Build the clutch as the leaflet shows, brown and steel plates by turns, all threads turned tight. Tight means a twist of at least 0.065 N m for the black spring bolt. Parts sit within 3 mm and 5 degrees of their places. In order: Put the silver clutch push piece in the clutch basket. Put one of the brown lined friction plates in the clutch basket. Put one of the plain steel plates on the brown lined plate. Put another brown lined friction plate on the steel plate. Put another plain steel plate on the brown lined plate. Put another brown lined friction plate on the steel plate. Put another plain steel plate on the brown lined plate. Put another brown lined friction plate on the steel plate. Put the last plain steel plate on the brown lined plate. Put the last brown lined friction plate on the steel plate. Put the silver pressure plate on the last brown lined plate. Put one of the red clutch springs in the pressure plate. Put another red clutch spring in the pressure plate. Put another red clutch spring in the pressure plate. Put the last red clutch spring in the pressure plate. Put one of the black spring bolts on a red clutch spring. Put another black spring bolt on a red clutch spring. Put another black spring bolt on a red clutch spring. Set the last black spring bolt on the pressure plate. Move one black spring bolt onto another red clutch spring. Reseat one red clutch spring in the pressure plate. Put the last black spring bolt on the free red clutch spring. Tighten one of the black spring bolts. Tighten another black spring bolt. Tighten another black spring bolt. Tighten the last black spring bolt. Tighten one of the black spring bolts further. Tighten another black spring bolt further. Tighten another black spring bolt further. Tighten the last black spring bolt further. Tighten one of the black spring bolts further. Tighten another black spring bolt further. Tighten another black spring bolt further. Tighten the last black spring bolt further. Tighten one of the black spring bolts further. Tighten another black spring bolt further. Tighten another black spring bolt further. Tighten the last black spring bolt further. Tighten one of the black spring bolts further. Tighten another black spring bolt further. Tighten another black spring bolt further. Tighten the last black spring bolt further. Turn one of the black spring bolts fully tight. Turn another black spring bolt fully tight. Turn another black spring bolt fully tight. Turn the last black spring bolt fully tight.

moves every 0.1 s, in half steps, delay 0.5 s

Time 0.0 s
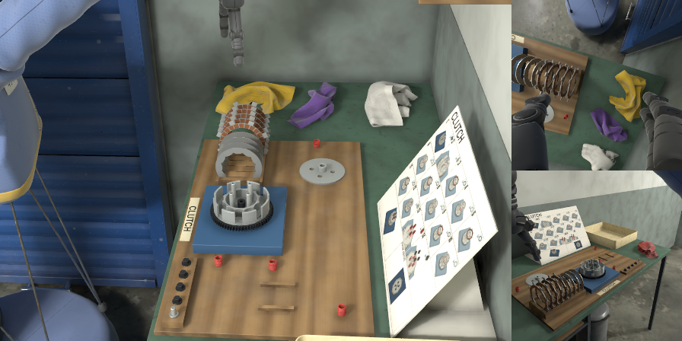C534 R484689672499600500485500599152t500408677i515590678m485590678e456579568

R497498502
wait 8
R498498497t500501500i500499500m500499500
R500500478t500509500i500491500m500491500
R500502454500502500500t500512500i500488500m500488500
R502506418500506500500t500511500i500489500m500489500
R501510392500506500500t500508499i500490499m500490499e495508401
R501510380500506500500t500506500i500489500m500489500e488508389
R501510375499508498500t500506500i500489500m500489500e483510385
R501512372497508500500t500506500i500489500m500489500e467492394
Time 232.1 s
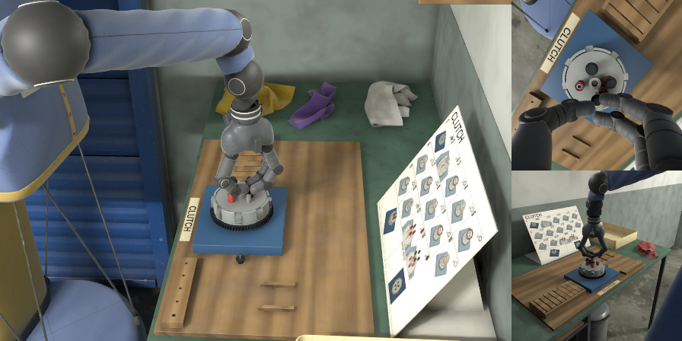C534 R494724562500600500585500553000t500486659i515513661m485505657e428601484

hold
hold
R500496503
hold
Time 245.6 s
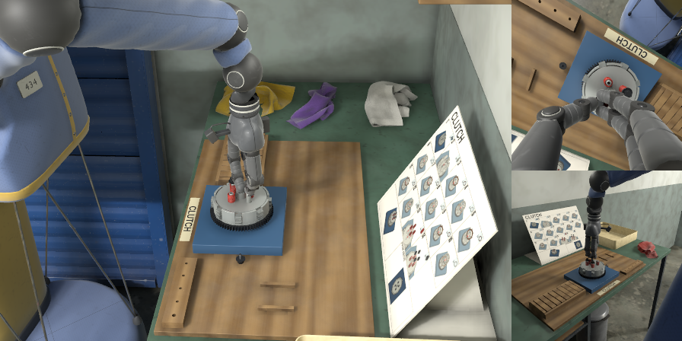C534 R494721562500600500449500586000t500491675i515509678m485509678e425590489

R497496507500398500500
R496496508498396501500e500476522
R495496506500398500500e498478521
R495496506499398498500e497478519
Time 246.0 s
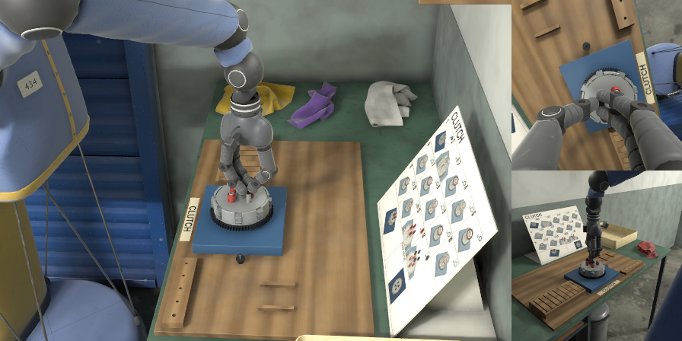C534 R494721563500600500404500529000t500491676i515508678m485509678e424586493

R493498505499398498500e495480518
R493498505500398500500e497480519
R493498505498396501500e497480519
R492496503498398501500e497480519
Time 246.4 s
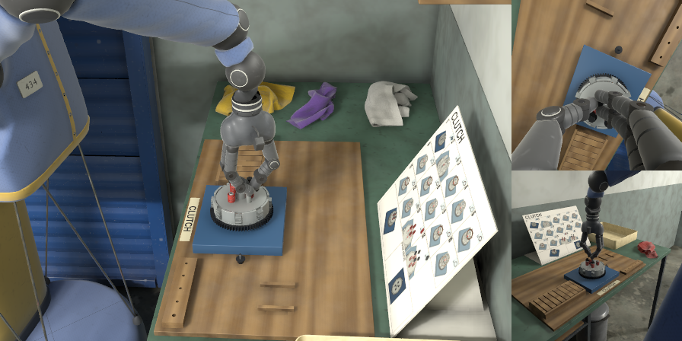C534 R494721564499600500409499458000t500491676i515506677m485510678e424580498

R494496502500398500500e494480519
R493498500500398500500
R492498503500396500500
R494496502498398501500e496480525
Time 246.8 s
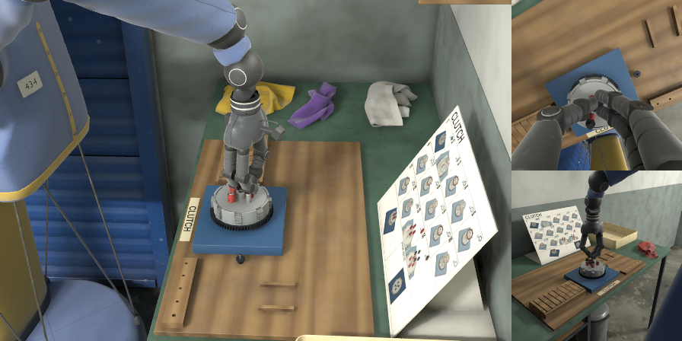C534 R494721564500600500461500408000t500491676i515506677m485510678e423575503

R496496501498428501500
R497498502500466500500
hold
hold
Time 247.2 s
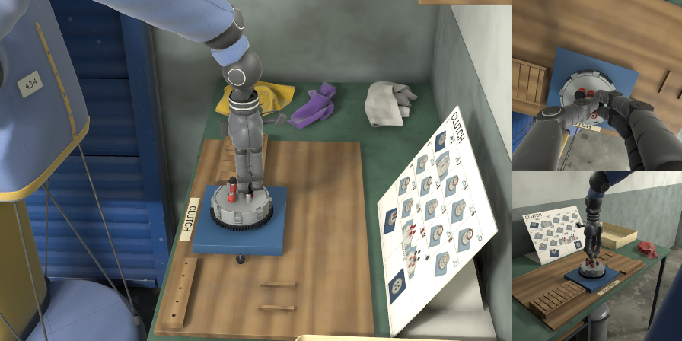C534 R493721564500600500533500406000t500492675i515506676m485510679e421570507

hold
R497496502m500490496
Rt500501498i500500499m500495497e506510491
Rt500492501i500509501m500504499e507514485
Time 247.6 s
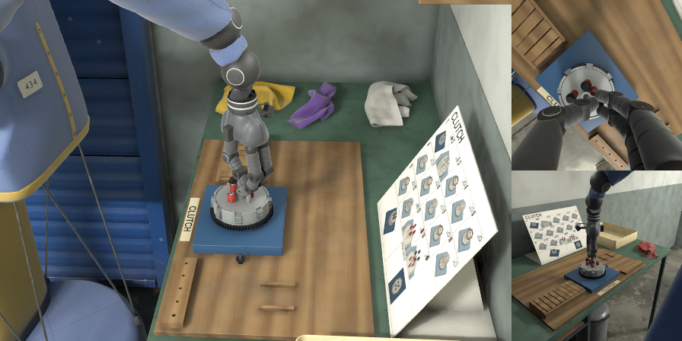C534 R493721564500600500569500428000t500492675i515506677m485511679e420568509

Rt500487501i500513501m500508499
Rt500487502i500515502m500509500
R498496501t500493501i500513502m500508500
Ri500509501m500506500
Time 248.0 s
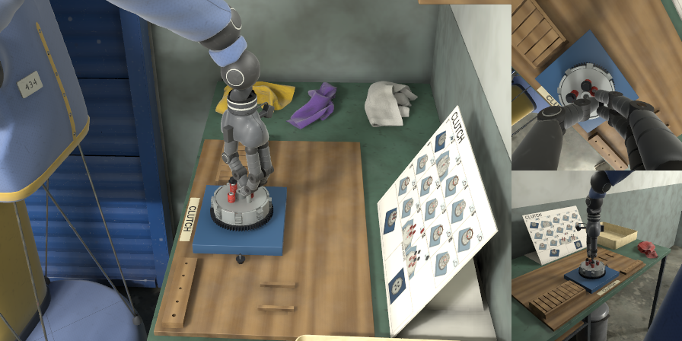C534 R492720564500600500569500428000t500492675i515506677m485511679e420568509

hold
Ri500503501
Ri500497500m500498500e506516488
R500496503i500496500e507522478
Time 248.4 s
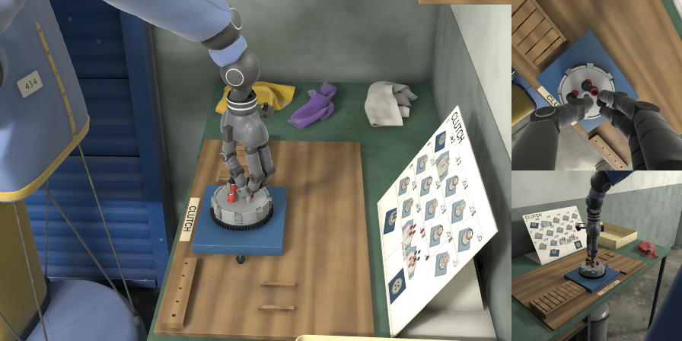C534 R492720564500600500569500428016t500480676i515518677m485518678e421569507

R498496501i500495499m500497500e507524475
R500494503500504500500e508528473
R500494503500522500500e512548458
R500494503500544500500e515560448
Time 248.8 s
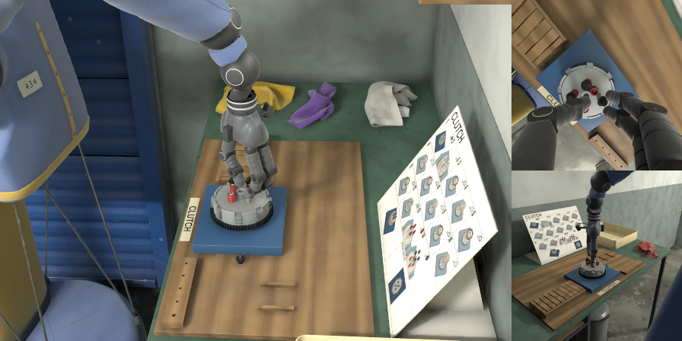C534 R492720564500600500569500428022t500479677i515525679m485523678e421570507

R501496502500570500500
R501494502500590500500
R501494504500600500500
R500494503500602500500
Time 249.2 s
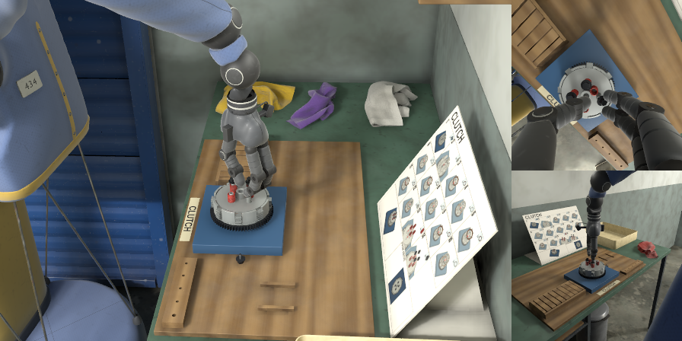C534 R493720564500600500567500426019t500479677i515520678m485520678e422576500

R501498502500602500500e509526484
R501500502501602502500
R501498502500602500500e507524485
R500498500500598500500
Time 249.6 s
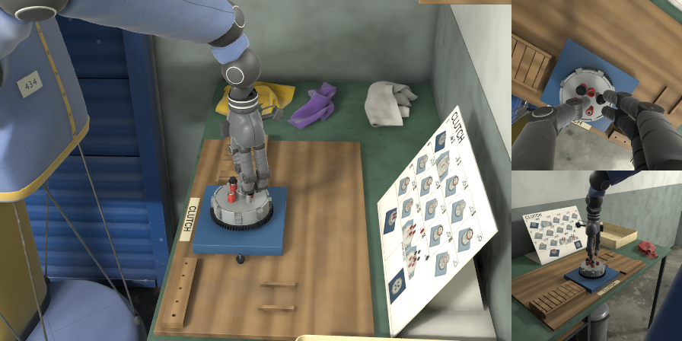C534 R493719564500600500520500402018t500479677i515520678m485520678e424584494

R500498500500588500500
R501498502500574500500e505520489
R501498502500554500500
R500498503500536500500
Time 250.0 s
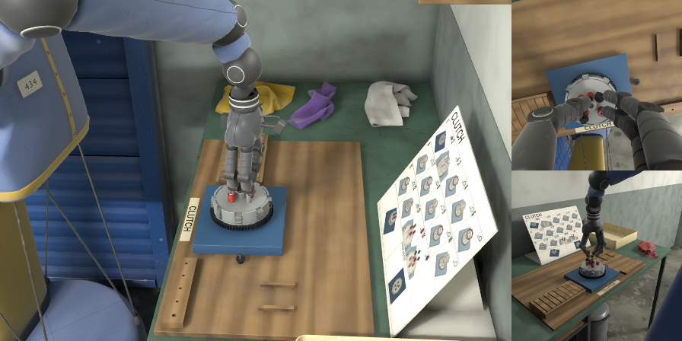C534 R493719564499600500450500414018t500479677i515520678m485520678e425589490

R500498503500518500500
hold
hold
R505506494525500519500
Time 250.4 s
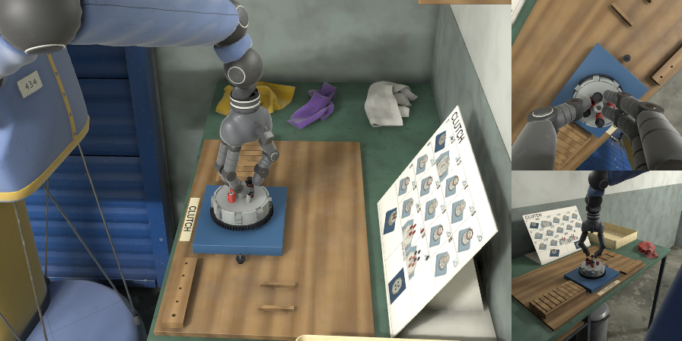C534 R494719563499600500410500457018t500479677i515520678m485520678e426592488

R511516488551500538500e492580432
R512522479557500543500
R508516487546500534500t500504500i500497500m500497500
R503506498528500519500t500505500i500496500m500496500
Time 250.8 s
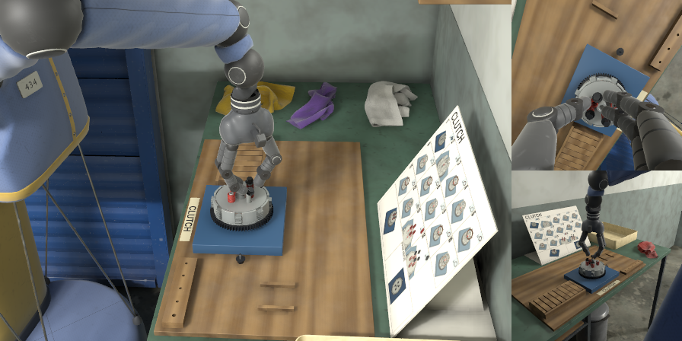C534 R494719564499600501405500468018t500479677i515520678m485520678e426593488

R500498503512500506500t500505500m500496500
Rt500504500i500496500m500496500
Rt500501500i500501500m500499500
Rt500504498i500498499m500498499
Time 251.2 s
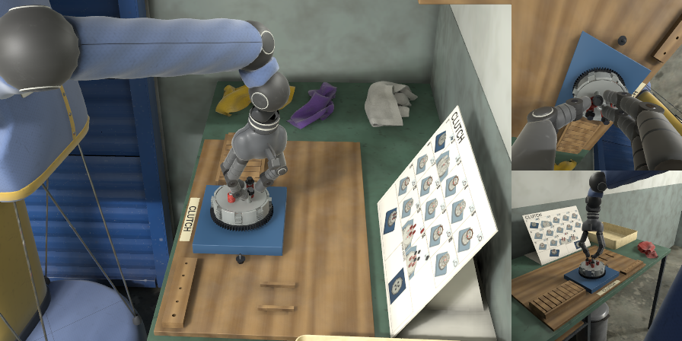C534 R496723561477593530407488466018t500479677i515520678m485520678e426608477

Rt500508496i500496498m500496498
Rt500509496i500494498m500494498
R498498504t500505498i500497499m500496498
Ri500497499m500495498
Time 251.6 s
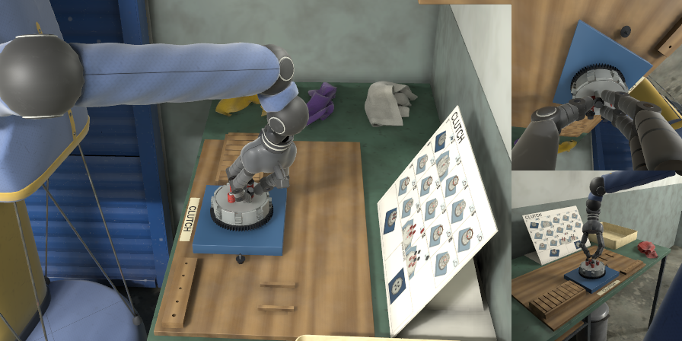C534 R496723562472588538407486465010t500483677i515516678m485516678e425610476

hold
Ri500496499
Rt500504499
hold
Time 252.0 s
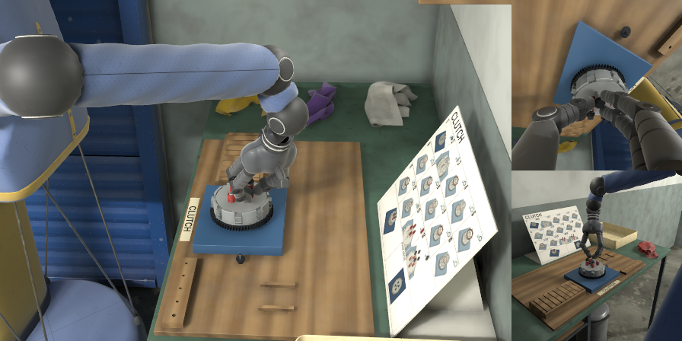C534 R496723561472588538407486465006t500486675i515515677m485515678e425610476

Rt500505498m500495498
Rt500507497i500495498m500494498
R500492500
R500484500497500500500i500494498m500493498
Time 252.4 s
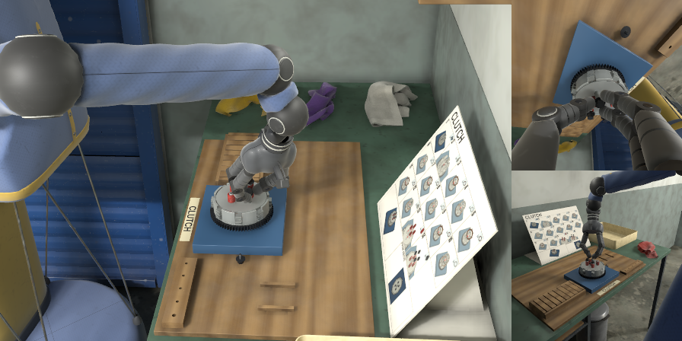C534 R496723561472588538407486465006t500486675i515515677m485515677e426610476

R491478504486500490500t500506498m500494498
R476478512473500479500
R462476519461500469500
R454478522454500466500
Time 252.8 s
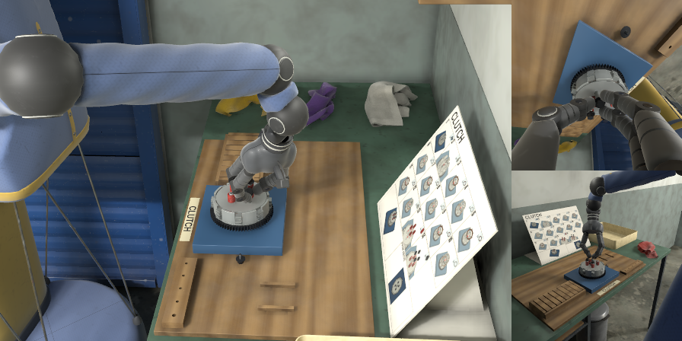C534 R496723561472588538407486465005t500486675i515514677m485515677e426610476

R456488521459500470500
R464498515471500479500e502456535
R479508508485500489500
R490510502493500497500
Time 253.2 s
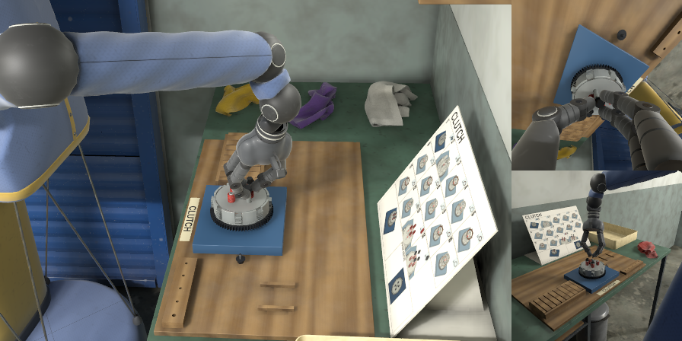C534 R493720562481594527406490467005t500486676i515514677m485514677e422602478

R496508501
R498502504
hold
hold
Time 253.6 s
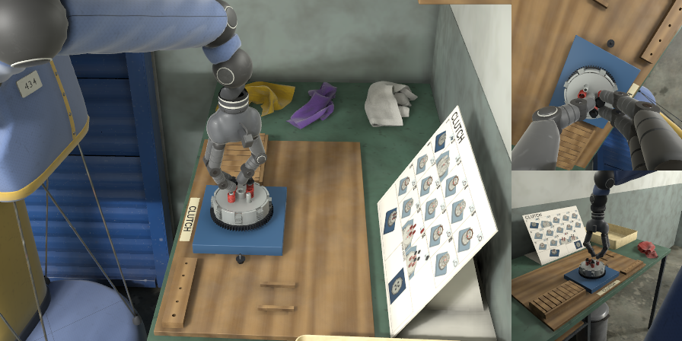C534 R486718565499600501405500468005t500486676i515514677m485514677e422592485

hold
hold
hold
R498496501498520501500
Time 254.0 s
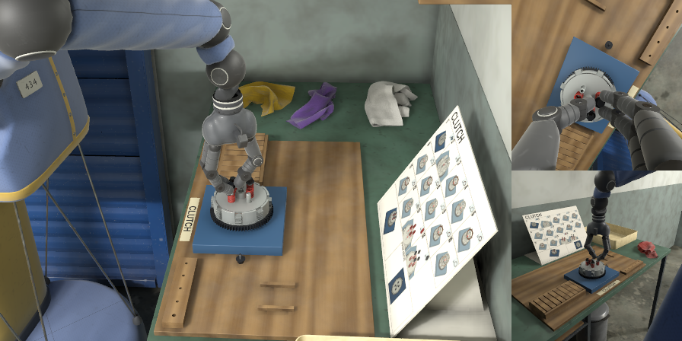C534 R485720565500600500405500468005t500486676i515514677m485514677e423592485

R498496501498542504500
R500494500497564509500e513510505
R499494498496578512500
R500492497498586514500
R499494496498590514500e507526485
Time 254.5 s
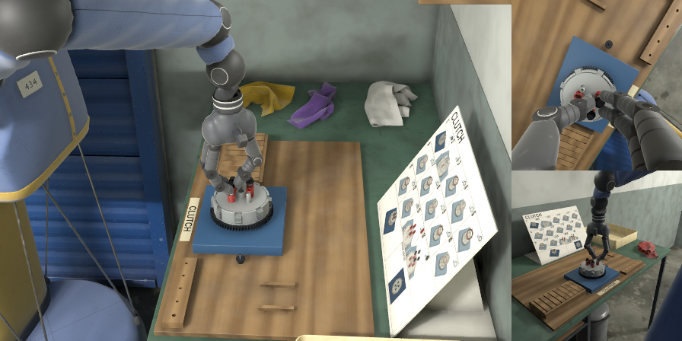C534 R485720565499600500404499473005t500486676i515514677m485514677e423593485

R499496496500590514500
R498498497503590515500
R499498496508588514500e483548451
R498500494508590514500
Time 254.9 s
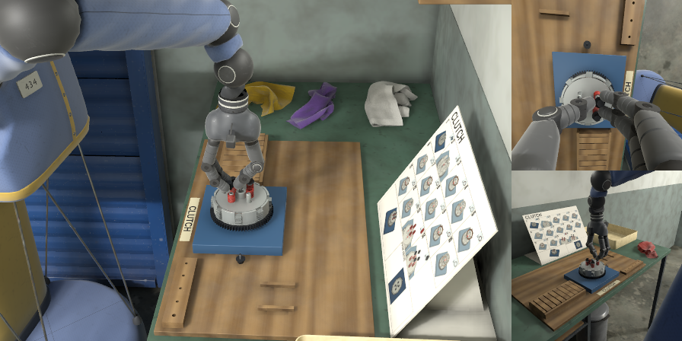C534 R485719564491600500403491525005t500486676i515514677m485514677e426595486

R498498497508590511500
R496502498507588510500e460556440
R494502499505582507500
R493504500503574505500
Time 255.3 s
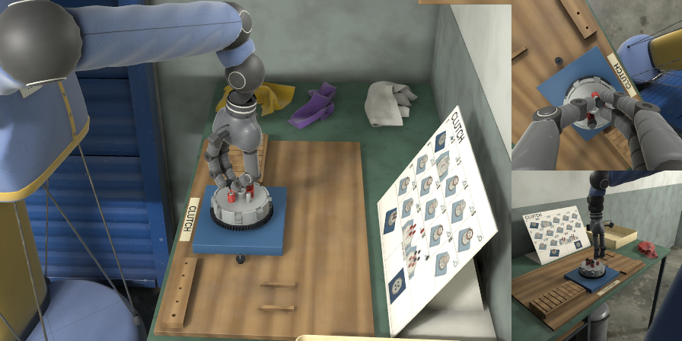C534 R485719563484598510439482577005t500486676i515514677m485514677e424603479

R494502502504554502500
R496502501503536500500e474518474
R497500502500518500500
hold
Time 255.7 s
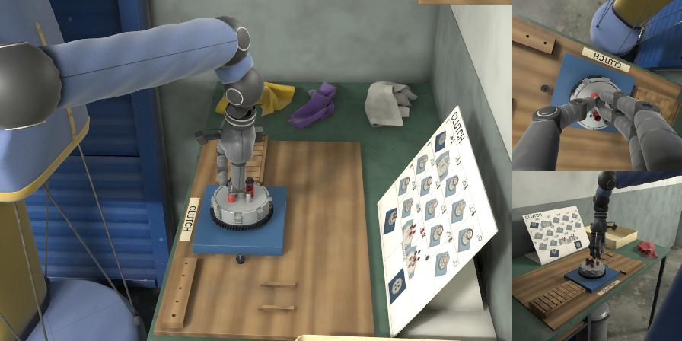C534 R484720562488596524497475597005t500486676i515514677m485514677e417613468

hold
hold
hold
hold
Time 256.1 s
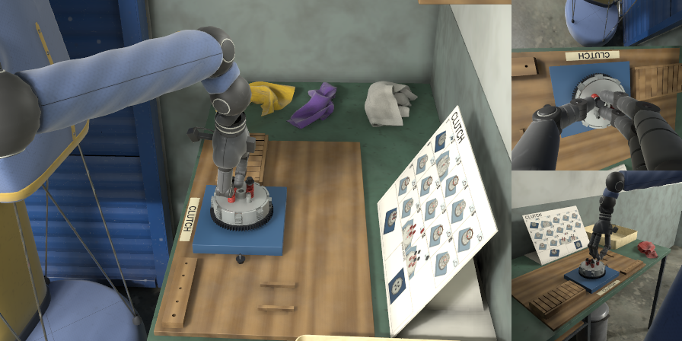C534 R484720562494596528525474593005t500486676i515514677m485514677e412617463

R500496503
hold
hold
R498498501500502500500
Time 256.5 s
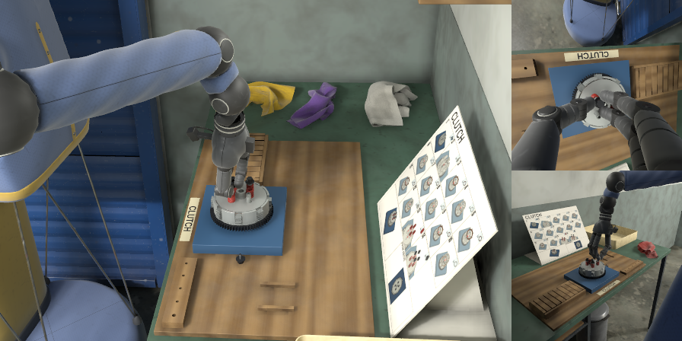C534 R484720562494596528525474593005t500486676i515514677m485514677e412617462

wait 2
R498498504
hold
R498502504
R500504503
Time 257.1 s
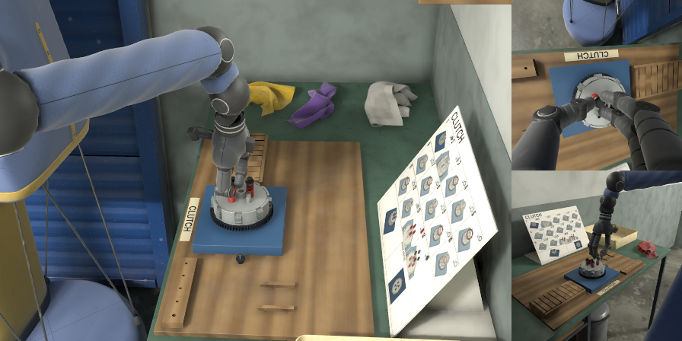C534 R484720562494596528526474593005t500486676i515514677m485514677e412617462

R500506503
R500506503
R500506503
R500496503
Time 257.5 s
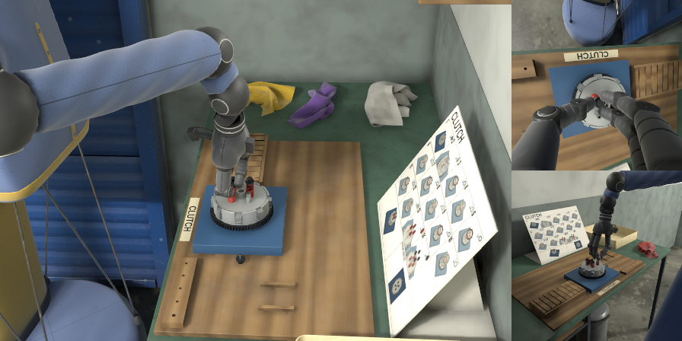C534 R484721562494596528526474593005t500486676i515514677m485514677e412617462

hold
hold
R497498502t500506498i500497499
Rt500504499i500499500m500498500
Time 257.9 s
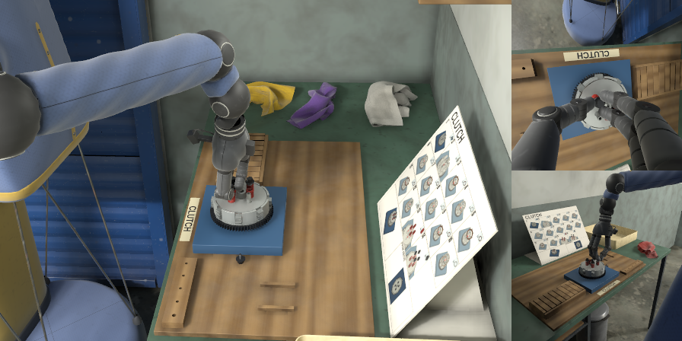C534 R484722562494596528526474593005t500486676i515514677m485514677e413618462

Rt500501500i500501501m500499501
Rt500501500m500499500
R498500501504500499500i500499500m500498499
R497500500512500496500t500502499
